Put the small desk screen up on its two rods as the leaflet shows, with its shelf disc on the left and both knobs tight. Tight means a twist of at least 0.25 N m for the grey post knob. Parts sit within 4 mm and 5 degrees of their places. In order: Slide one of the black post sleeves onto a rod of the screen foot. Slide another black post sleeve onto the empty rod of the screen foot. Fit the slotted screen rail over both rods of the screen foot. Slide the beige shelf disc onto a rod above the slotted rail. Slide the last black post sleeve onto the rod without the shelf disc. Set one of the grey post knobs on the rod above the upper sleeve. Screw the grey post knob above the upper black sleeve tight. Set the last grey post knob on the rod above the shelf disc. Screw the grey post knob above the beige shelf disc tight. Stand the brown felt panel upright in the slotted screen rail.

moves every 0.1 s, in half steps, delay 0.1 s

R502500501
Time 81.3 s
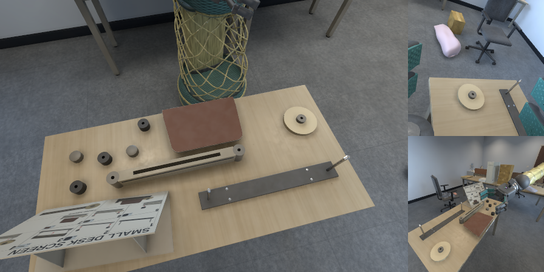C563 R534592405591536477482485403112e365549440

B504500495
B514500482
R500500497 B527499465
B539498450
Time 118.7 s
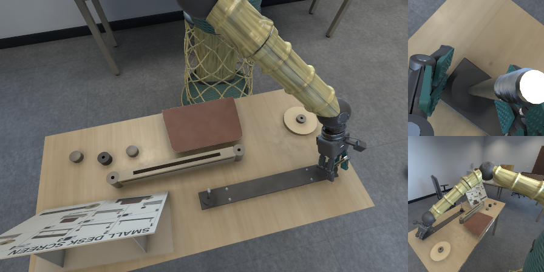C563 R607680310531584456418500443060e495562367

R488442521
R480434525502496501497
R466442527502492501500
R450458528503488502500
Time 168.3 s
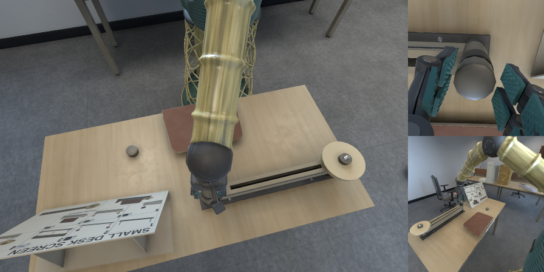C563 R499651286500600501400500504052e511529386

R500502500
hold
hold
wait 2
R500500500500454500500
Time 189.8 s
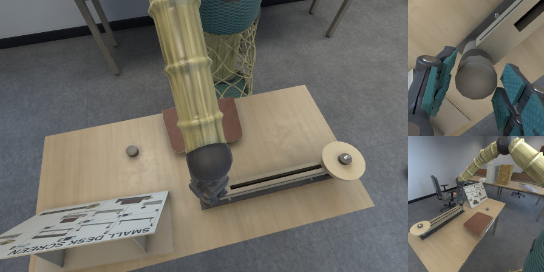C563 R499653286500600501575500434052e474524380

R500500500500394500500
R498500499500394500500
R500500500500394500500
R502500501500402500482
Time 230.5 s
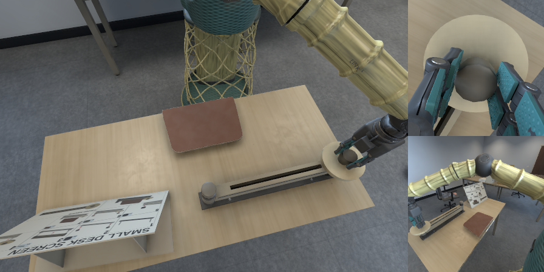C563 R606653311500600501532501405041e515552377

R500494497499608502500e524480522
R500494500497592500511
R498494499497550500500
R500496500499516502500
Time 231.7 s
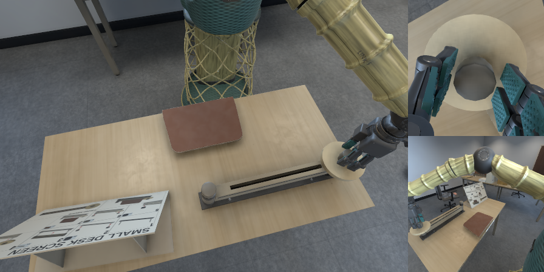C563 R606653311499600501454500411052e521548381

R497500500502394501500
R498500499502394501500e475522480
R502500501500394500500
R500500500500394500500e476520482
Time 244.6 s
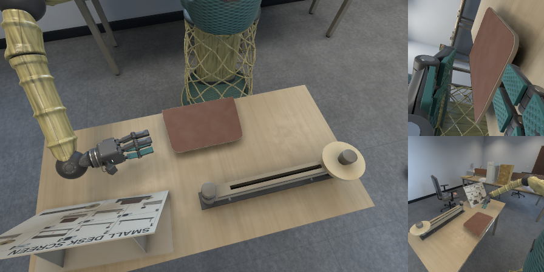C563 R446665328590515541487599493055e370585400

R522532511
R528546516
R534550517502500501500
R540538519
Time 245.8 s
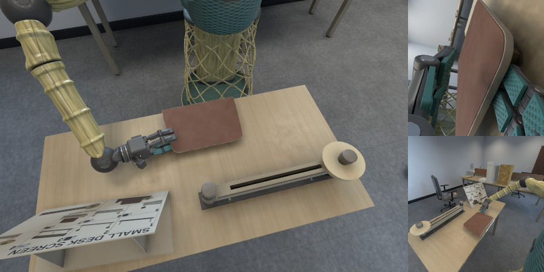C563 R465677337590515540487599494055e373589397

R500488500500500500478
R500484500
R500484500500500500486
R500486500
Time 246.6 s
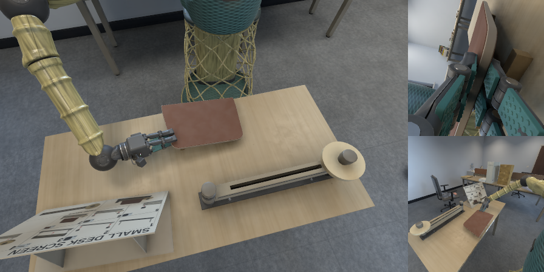C563 R465673337590515540487599494011e372587398

R500496500
hold
R500496500
R500486500
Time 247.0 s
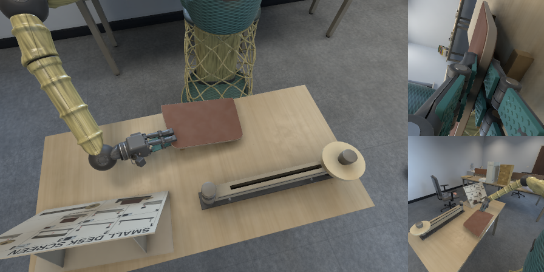C563 R465672337590515540486599494011e372586398

R502472501
R502460501e488488513
R502454501
R502460501502500497500
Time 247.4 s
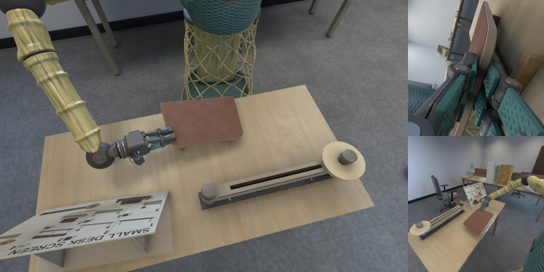C563 R465667337590516540486599493011e371583400

R502472501
R500484500
hold
hold
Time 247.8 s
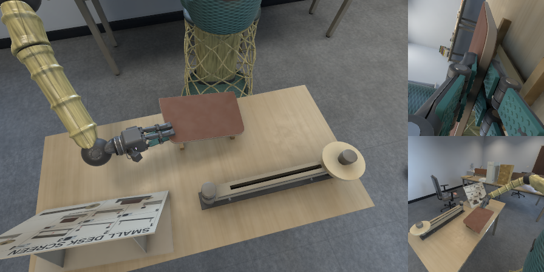C563 R465661337590515540486599494011e369580401

hold
R509488487495500496500
R518478471489498495500
R526468457483498493500
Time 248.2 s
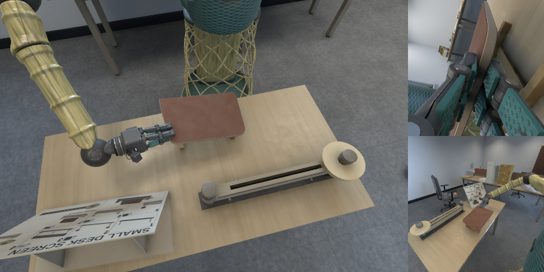C563 R466660335590516540487599491011e370580401

R532460449477498491500
R533448440467498488500e521496481
R533436430459498485500e521498481
R533426427454498482500e520498482
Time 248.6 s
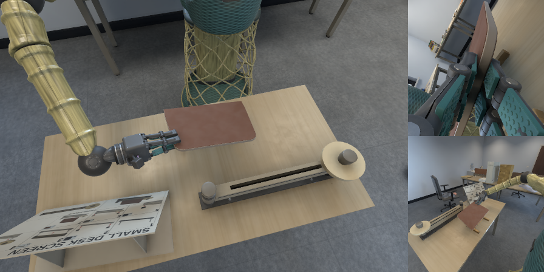C563 R472651323591519538494595469011e375579396

R532420429451496479500e523494482
R534418433448496480500e523492482
R541418436445498480500e520498482
R554422443444498479500e523498482
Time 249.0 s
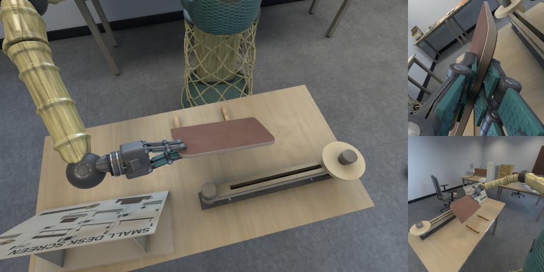C563 R480634307592520533506575435011e380577392

R568430451444496479500e530502475
R583442457444496482500e536504471
R594456462449496482500e541506471
R601472470453496483500e542518469
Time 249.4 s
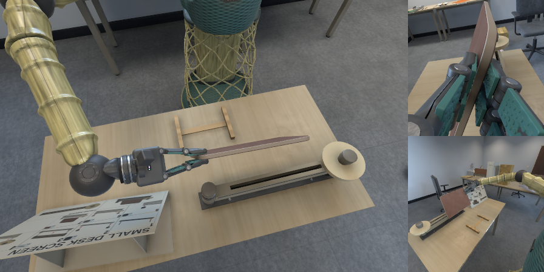C563 R495620297594521526516539410011e387576386

R602484475456496485500e545524466
R587502482465498487500
R568516488474498488500
R545528493483498490500
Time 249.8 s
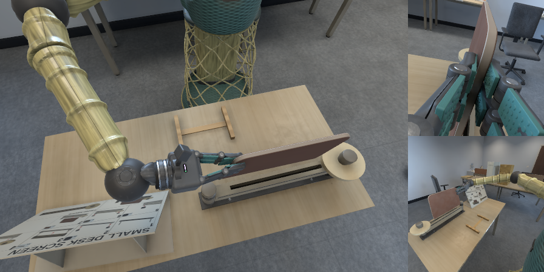C563 R515618291596520522521509403011e396579379

R527530497489498492500
R512520501494500495500
hold
R500498503
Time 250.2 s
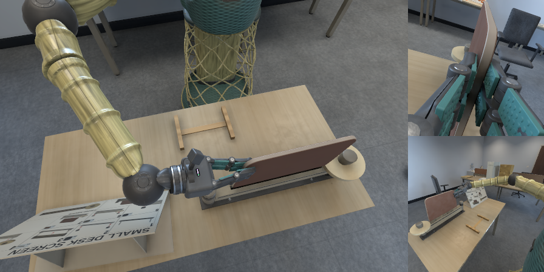C563 R520623290596518521521500402011e400584377

hold
hold
hold
hold
hold
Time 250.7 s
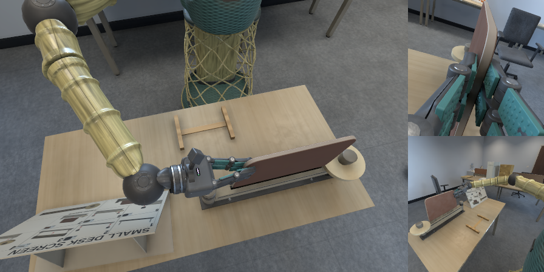C563 R520623291596518521522500402011e400584377

R499498502
hold
hold
hold
R504504501499502502500
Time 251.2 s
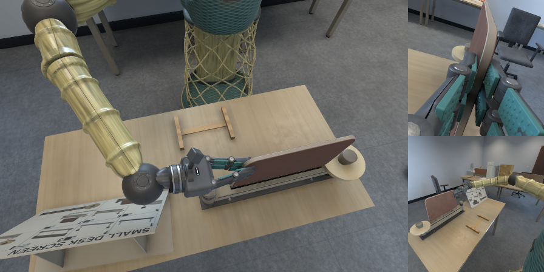C563 R520623291596518521522500402011e400584377

R504508501498502506500
R502508501
R502506501500498500500
R502506501
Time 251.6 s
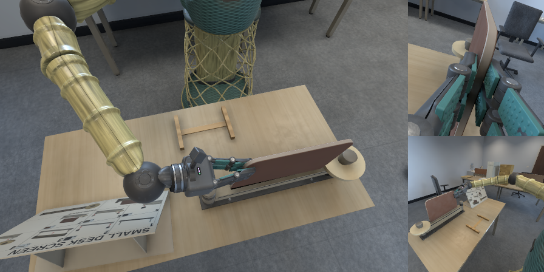C563 R520625291595522520521500402011e400582377

hold
hold
hold
hold
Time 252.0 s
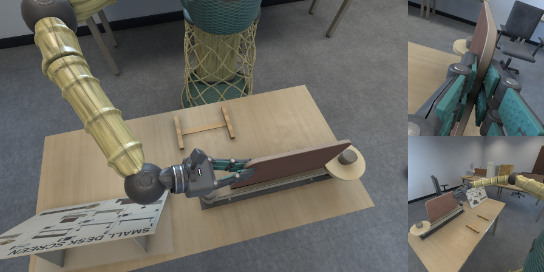C563 R521626291595523521522500402011e401583376

R508502503
R514506505
R512512504
R506516502
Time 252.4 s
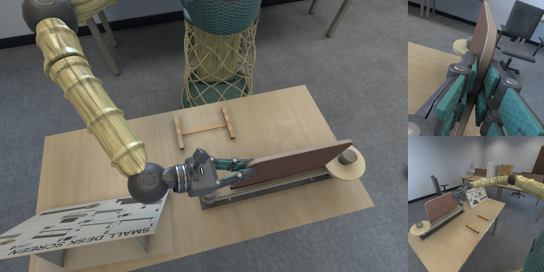C563 R522627291595523521522500402011e401583376

R502520501501500496500
R500520500502500494500e497530500
R497520500502500494500
R496522499502500494500
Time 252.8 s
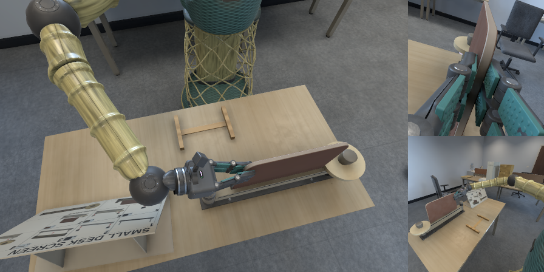C563 R521631291595521521522500402011e401586376

R496520499500500493500
R494518501502500494500
R497512500
R500506500
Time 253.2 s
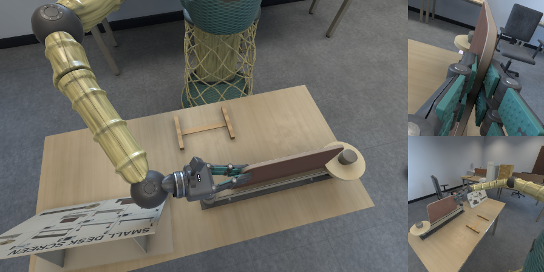C563 R520636291596518521521500402011e401591376

hold
hold
hold
R500500500500500500510
R500500500500500500505
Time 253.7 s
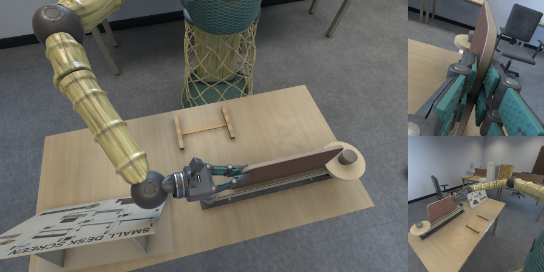C563 R520636291596518521522500402011e401591376

hold
hold
hold
hold
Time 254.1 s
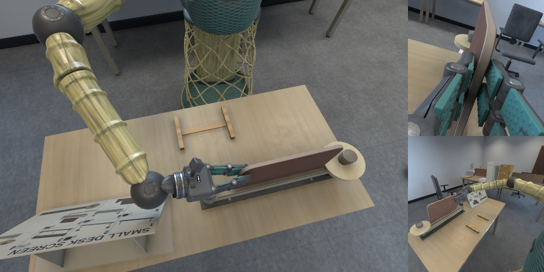C563 R520636291596518521522500402016e401591376

hold
hold
R493496500500500500509
R478490496
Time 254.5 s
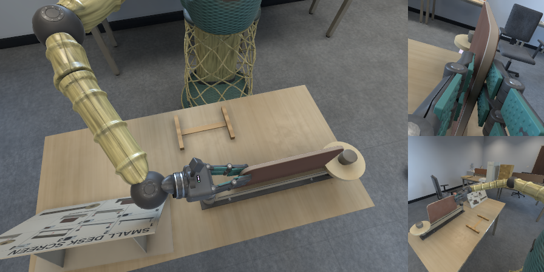C563 R520636291596518521522500402016e401591376

R459482492498500499520
R441472489
R439464488e477484515
R448460490e482484511
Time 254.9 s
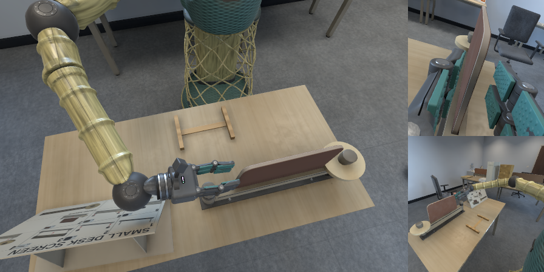C563 R510632288596517521521499402036e398590378

R457456491e482486511
R460442491e485476511
R465436494e489468509
R472428494e489466512
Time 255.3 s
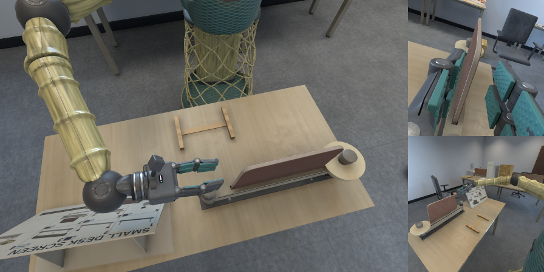C563 R500621286596518521522499402036e394585380

R479432495e490474510
R487450498
R491470499
hold
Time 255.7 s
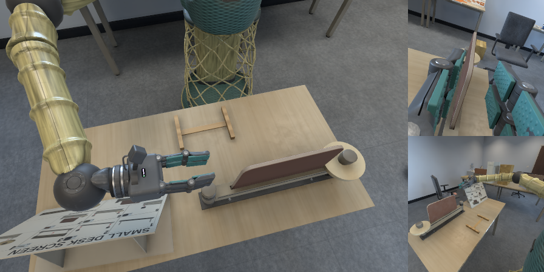C563 R495608285596518521522499402036e392579382

hold
R503498500
hold
hold
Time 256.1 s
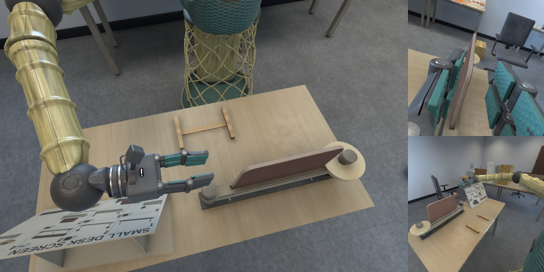C563 R495608285596518521522499402036e392579383

hold
hold
hold
hold
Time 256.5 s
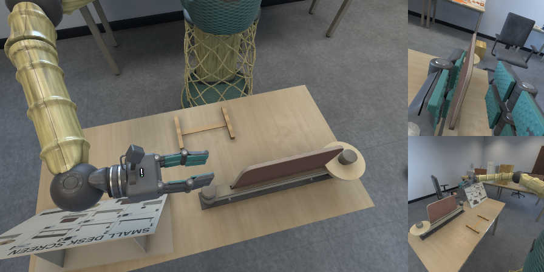C563 R495608285596518521522499402036e392579382

hold
hold
hold
hold
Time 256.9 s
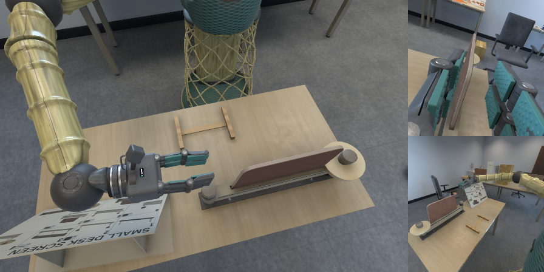C563 R495608285596518521522499402036e392579382

done
